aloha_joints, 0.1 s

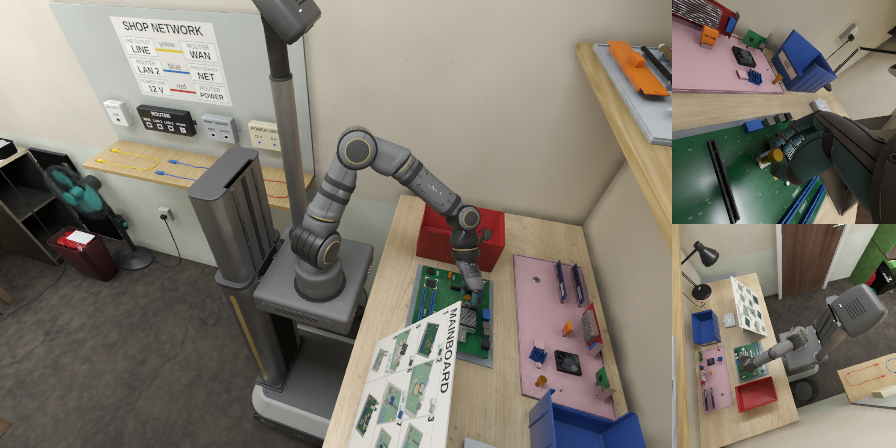R joints -70 26 -55 115 -22 46 96, 458 43 72, 0 0 -100, 46 -89 0, 18, tips 7 24 103, 21 54 105, 5 55 105. Torso joints 534. Base. Camera 313 -545 839, -25 68 -69, 95 32 -3
[-1.217, 0.454, -0.966, 1.999, -0.381, 0.803, 1.672, 0.22, 0.007, 0.024, 0.103, 0.021, 0.054, 0.105, 0.005, 0.055, 0.105, 0.534, 0.000, 0.000, 0.000]

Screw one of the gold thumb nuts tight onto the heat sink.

[-1.255, 0.238, -1.021, 2.206, -0.665, 0.448, 1.402, 0.24, 0.010, 0.023, 0.104, 0.021, 0.055, 0.105, 0.005, 0.054, 0.105, 0.534, 0.000, 0.000, 0.000]
